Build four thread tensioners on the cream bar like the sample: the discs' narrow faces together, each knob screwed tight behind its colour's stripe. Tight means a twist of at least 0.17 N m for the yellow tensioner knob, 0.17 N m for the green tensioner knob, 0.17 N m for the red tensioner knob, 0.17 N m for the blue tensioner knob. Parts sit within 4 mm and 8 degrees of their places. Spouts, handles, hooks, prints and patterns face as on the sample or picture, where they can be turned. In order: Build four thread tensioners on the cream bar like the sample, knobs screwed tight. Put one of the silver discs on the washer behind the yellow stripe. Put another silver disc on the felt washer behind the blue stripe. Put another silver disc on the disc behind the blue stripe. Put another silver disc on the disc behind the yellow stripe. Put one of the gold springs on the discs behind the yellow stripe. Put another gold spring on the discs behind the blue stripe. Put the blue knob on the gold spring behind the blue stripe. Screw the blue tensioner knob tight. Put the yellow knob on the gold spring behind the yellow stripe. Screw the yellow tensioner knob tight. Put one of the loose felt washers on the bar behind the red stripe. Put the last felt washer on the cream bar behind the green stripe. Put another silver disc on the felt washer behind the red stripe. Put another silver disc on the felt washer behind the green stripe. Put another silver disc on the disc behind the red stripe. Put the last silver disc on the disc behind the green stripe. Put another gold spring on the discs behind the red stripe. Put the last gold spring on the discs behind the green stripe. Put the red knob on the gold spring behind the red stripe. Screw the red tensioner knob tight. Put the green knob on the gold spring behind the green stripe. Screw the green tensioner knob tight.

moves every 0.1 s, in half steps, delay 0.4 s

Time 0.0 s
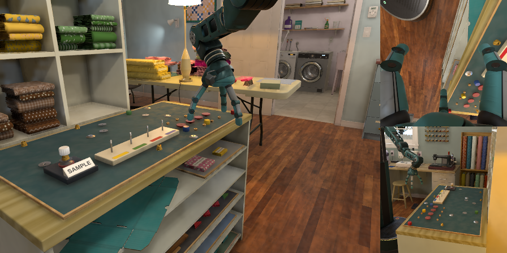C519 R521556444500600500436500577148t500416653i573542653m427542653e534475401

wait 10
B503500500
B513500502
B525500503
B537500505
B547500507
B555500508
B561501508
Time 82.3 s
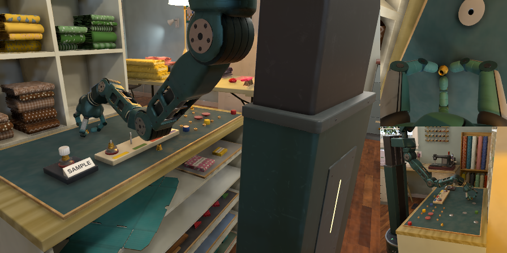C519 R396589497469594517584535458027t500478636i519511636m481511636e473559433

R500504500489496476500
R500502500490494478500m500500501
R500502500493496485500
Rm500500501
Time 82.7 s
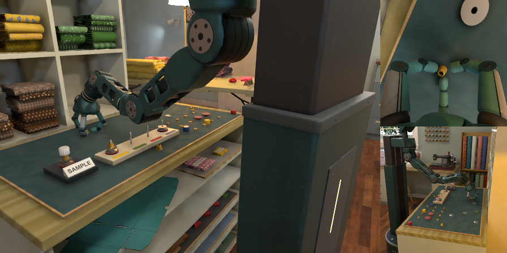C519 R396590497484598508590517459027t500478636i519511636m481511636e466549439

Rm501500500
Ri499500500
hold
hold
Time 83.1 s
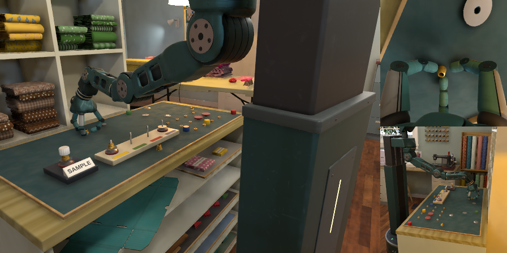C519 R397590497500600500592500462027t500478636i519511637m480511637e460534443

R496502501m501499500
R493504500t500502500i497498500m503498500
R493506500t500505500i496497500m504497500
R496506501m504498500
Rt500504500i496498500m504498500
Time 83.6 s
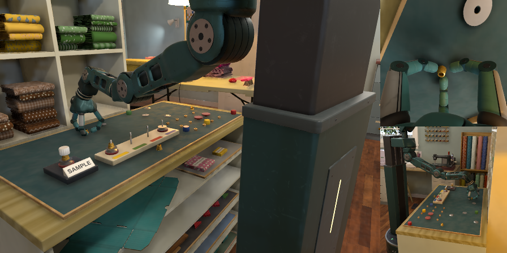C519 R397590497500600500592500462027t500478636i519511637m481511637e460534444

Rt500503500i496498500m504498500
Rt500503500i496498500m504498500
Rt500499500i499500500m500500501
R500508500t500503497i494497496m506497496
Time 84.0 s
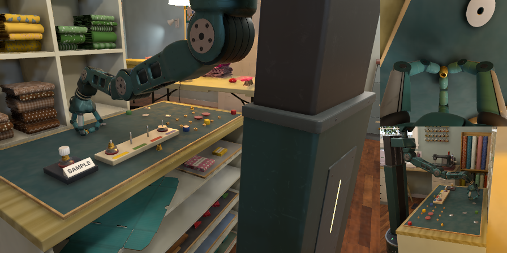C519 R396590497500600500592500462018t500483636i515509636m484509636e459532444

Rt500507494i489494491m511494491
R500506500t500511493i485491488m515491488
R500496500e501494497
R500480500e501478497
R500460500e500464500
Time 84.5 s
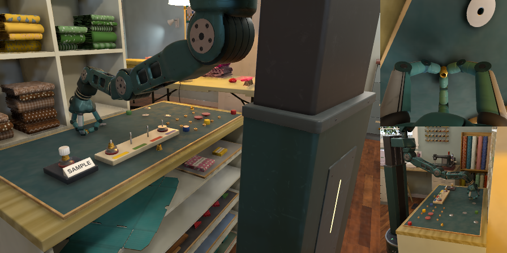C519 R396590497500600500592500462015t500484636i514508636m486508636e459532444

R500448500e500460500
R502454499e500464500
R500460500e500464500
R498470501e500462500
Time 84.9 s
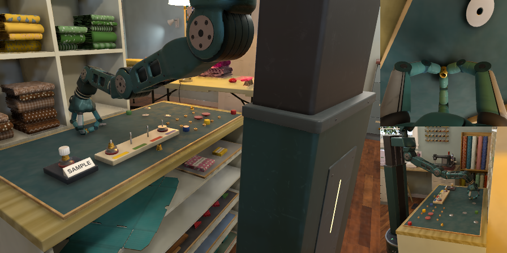C519 R395589497500600500592500462015t500484636i513508636m486508636e459530444

R498482501e500468500
R500494500e502484499
hold
hold
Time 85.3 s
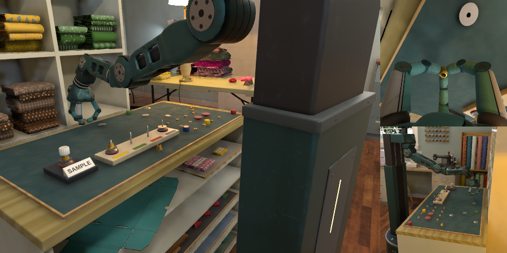C519 R396579497500600500592500462015t500484636i513508636m486508636e459522444

hold
R507490500
R516480499500502500500
R536478496500504500500
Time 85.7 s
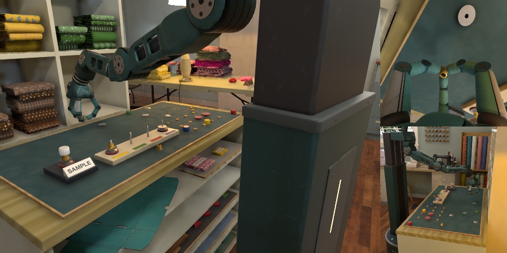C519 R396576497500600500592500462015t500484636i513508636m486508636e459518444

R556480495500506500500
R577484493500510500500
R591488493499512498500
R599492491499512498500
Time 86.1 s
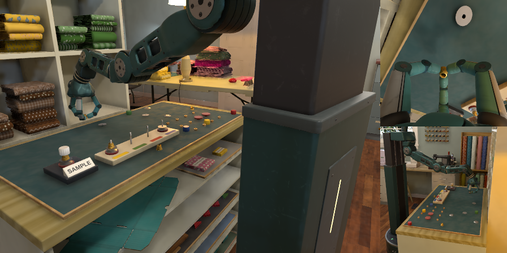C519 R397574497500600500592500461015t500484636i513508636m486508636e460521443

R601494490499514498500
R602498491499514498500
R600500492499514498500
R602500491499516498500
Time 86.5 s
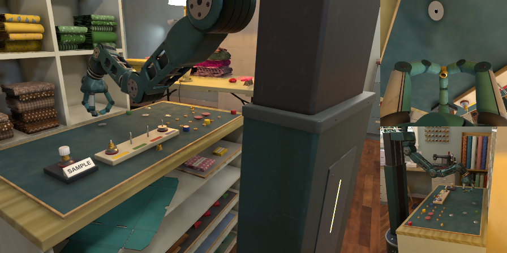C519 R413571495499600500589501455015t500484636i513508636m486508636e470535440

R602500491499518498500
R602502491499518498500
R600504492499518498500
R591504493499518498500
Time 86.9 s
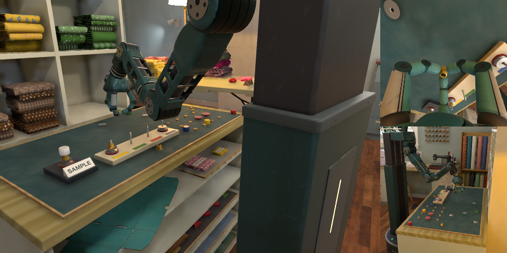C519 R435570493499600501584501446015t500484636i513508636m486508636e482547437

R582504494499518498500
R566506495499514498500
R547508496499510498500
R527514497499506498500
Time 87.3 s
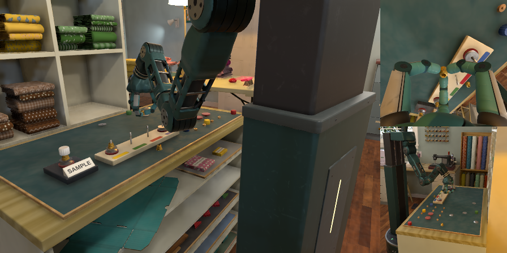C519 R457570491499600501576501435015t500484636i513508636m486508636e493554433

R512518500
R503512501
hold
hold
